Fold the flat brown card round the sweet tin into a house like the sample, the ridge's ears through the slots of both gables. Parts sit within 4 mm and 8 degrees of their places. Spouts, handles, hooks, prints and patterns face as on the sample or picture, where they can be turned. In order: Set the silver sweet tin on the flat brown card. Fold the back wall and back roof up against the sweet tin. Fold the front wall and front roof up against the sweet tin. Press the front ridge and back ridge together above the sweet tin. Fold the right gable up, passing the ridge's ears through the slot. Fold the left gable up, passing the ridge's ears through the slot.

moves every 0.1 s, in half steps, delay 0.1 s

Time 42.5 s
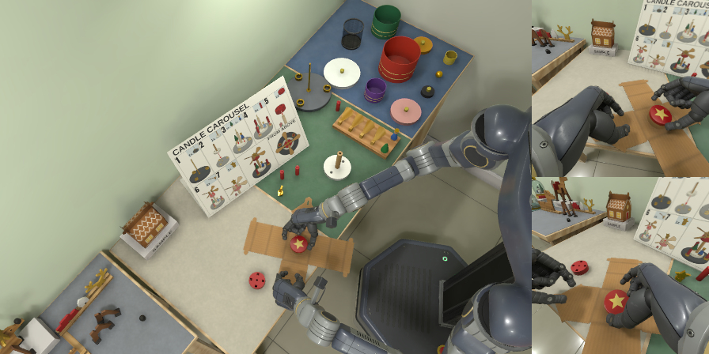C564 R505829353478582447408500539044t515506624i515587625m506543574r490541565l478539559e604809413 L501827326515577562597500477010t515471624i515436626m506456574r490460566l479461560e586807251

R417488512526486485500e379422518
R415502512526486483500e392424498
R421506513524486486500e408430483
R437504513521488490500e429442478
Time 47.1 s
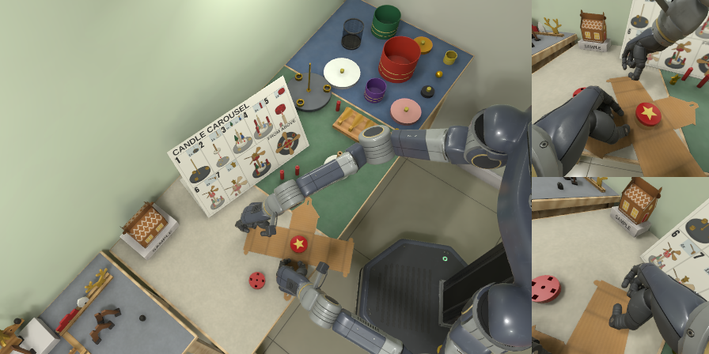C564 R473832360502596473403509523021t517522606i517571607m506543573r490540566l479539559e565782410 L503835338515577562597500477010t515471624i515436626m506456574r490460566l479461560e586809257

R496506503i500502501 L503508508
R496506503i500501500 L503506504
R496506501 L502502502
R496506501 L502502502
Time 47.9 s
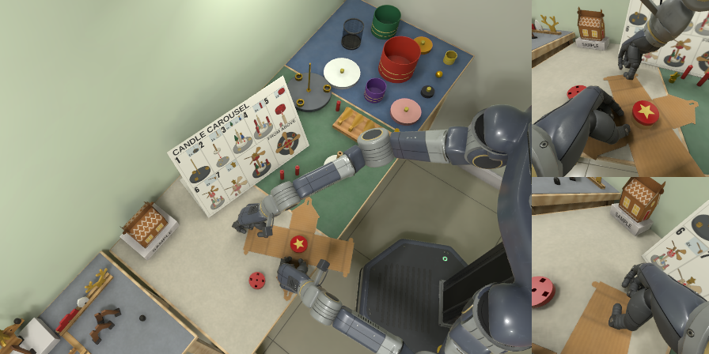C564 R470837360502596473403509523022t517521606i517572608m506543574r490540566l479539559e564782407 L504837340515577563597500477010t516471624i515436626m506456574r490460566l479461560e587810258

R496516501 L503510504
Lt498500500
hold
Li499498500
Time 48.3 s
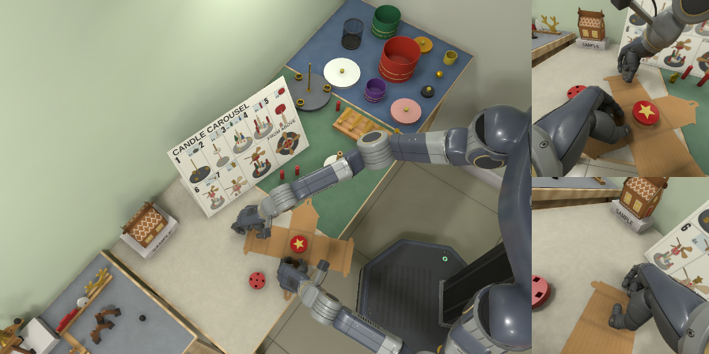C564 R469840361502596473403509523022t517521606i517572608m506543574r490540566l479539559e564783406 L504837340514576563597501477010t516471624i515437625m506456574r490460566l479461560e587810258

Lt497500500
R502502502
R504508501 Lt497499500
R506514501 Li499498500
R510510498 Lt496499500
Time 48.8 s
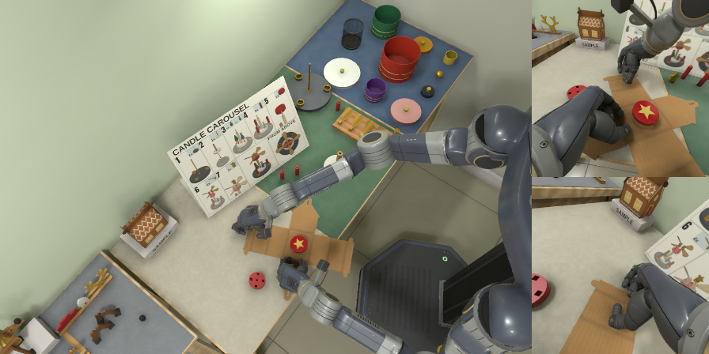C564 R470841361502596473403509523022t517521606i517572608m506543574r490540566l479539559e564783406 L504837340515576563597500477010t516471624i515436625m506456574r490460566l479461560e586810258

R514504498
R512498500 L502510502500500500500
R508494501
R506488499 Lt495500500
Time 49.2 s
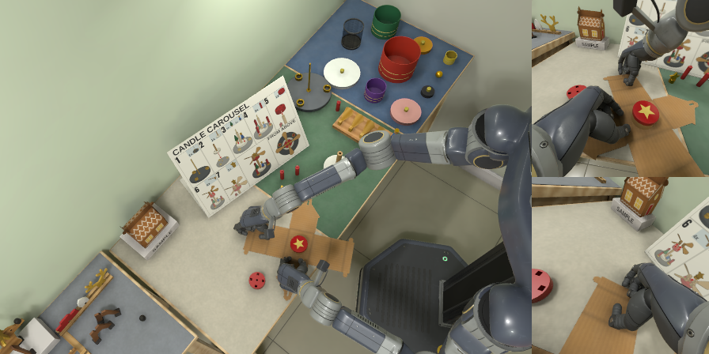C564 R471841360502596473403508523022t517521606i517574608m506543574r490540566l479539559e565784407 L504837340515576563597500477010t516471625i515436625m506456574r490460566l479461560e586810258

R504480499 Li499498501
R506474499i500497499e498490511 Lt495500499
R508472497i500496499e498490512
R511470496t499500500 Lt494499499
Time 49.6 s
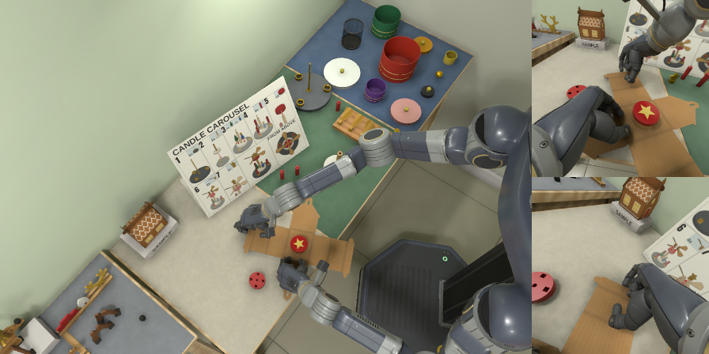C564 R472837360502596473403508523023t517521606i516575608m506543574r490540566l479539559e565783408 L504837340515576563597500477010t516471624i515436625m506456574r490460566l479461560e587810258

R515468495i500495499
R515468495501500494500i501495499
R517472495500498490500i501494499 Li499497501
R521474492502498488500
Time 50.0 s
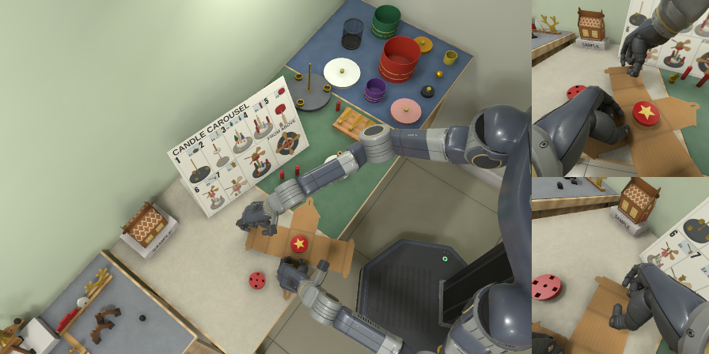C564 R475830360505596474403511523022t516521606i516574608m506543574r490540566l479539559e565782410 L504837340514576563597500477010t516471624i515436625m506456574r490460566l479461560e587810258

R523476494502500486500
R523476494502498486500 Lt494498500i499496500
R521480494502498486500
R513490496i500500499
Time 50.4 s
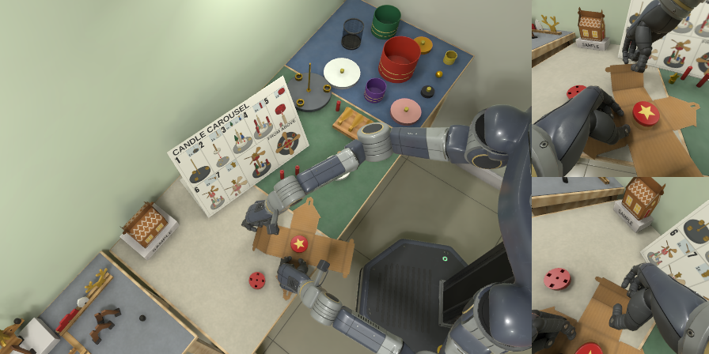C564 R480825359515596475405521522020t516521606i517570607m506543574r490540566l479539559e563779410 L504837340514576564597501477010t516471624i515436625m506456574r490460566l479461560e587810258

R506496499i499500500
Ri499501500 Lt493499499
Ri499501501
Ri499501500
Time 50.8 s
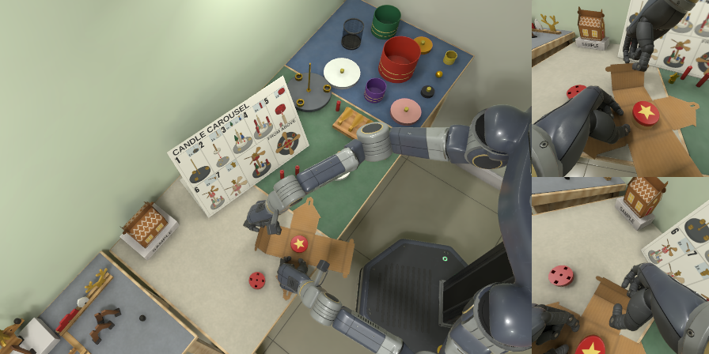C564 R481824358517595475405523522021t516521606i517570607m506543574r490540566l479539559e562778410 L504837340515576563597500477010t516471625i515435625m506456574r490460566l479461560e587810258

Ri499501500 Li499499500
hold
Ri499501500
hold
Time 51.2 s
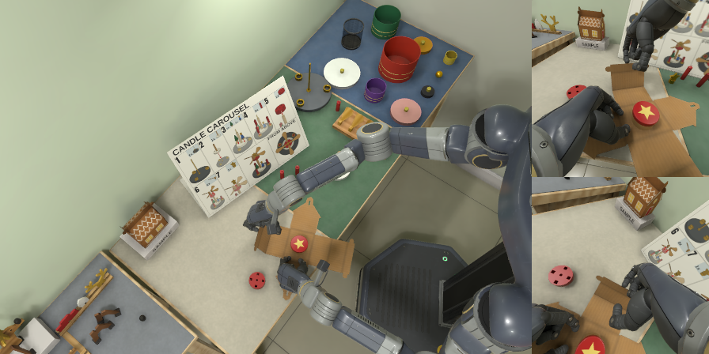C564 R481824358517595475405523522021t516521606i517572607m506543574r490540566l479539559e562778410 L504837340515576563597500477011t516471624i515435625m506456574r490460566l479461560e587810258

R502500500502500498500t501505500
R510494498501500494500i500500501 Li500500501
R520490497500498490500i500500501
R528490495502498486500i500499500 Lt492498499
